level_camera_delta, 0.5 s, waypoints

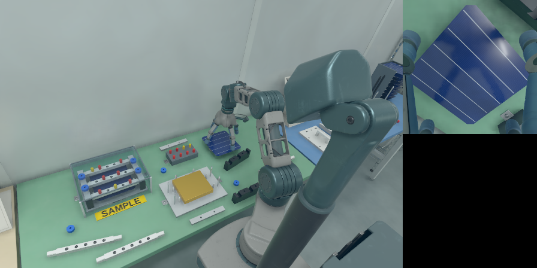R 191 848 1003, 0 100 -1, -86 0 -50, 160, tips 0 -93 158, 93 0 158, 0 93 158, -93 0 158. Base. Camera 921, 6 64 76, 100 -10 0

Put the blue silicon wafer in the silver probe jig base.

R502539499500500500500i500500500m500500500r500500500 B500500500
